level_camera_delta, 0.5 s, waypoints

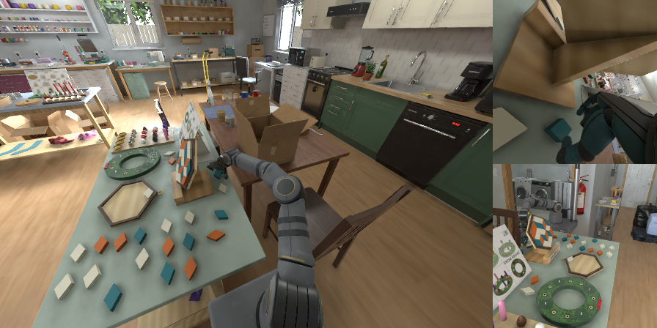R -157 595 667, 5 93 36, -94 -8 34, 27, tips 13 12 91, 13 67 91, 5 36 62. Base. Camera 1449, 0 63 78, 100 0 0

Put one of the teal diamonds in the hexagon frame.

R494534529504477490499i500500500m500500500 B500500500
